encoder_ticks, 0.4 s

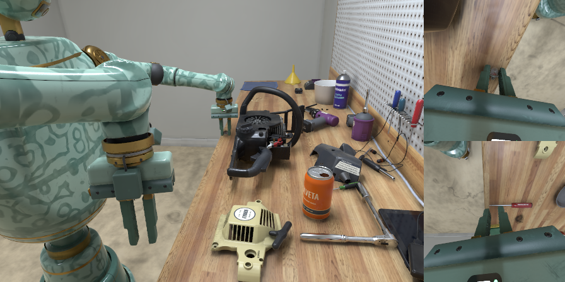R joints 123 49 -118 118 -115 101 -72, 419 -256 180, 5 -17 -98, 96 27 1, 17. L joints 35 73 -39 82 106 -97 -51, 410 546 12, 0 0 -100, -99 -12 0, 19. Torso joints 383. Camera 606 -553 475, -21 89 -41, 98 20 -6
3443,2601,709,3391,735,3200,1227,17,2452,2879,1604,2985,3254,945,1473,19,383

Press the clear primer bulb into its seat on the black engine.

3434,2590,715,3376,739,3217,1291,17,2431,2916,1617,3037,3253,992,1488,17,383
